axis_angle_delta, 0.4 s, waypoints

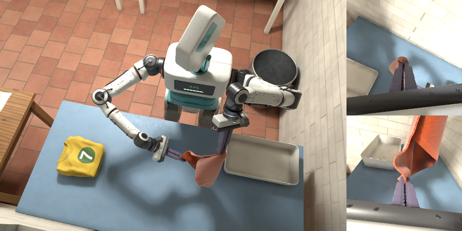R 457 11 191, 9 88 -47, 100 -8 6, 3. L 483 153 545, 54 0 -84, 47 -82 31, 4. Base. Camera 806 9 1536, -40 -7 -91, -19 98 1

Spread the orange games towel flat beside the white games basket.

right position: 0.0 -0.5 0.2; rotation: -0.70 -0.47 -0.54 0.9; gripper: 0.0
left position: 0.0 0.0 0.0; rotation: -0.58 -0.16 0.80 1.2; gripper: 0.6
base: 0.0 0.0 0.0
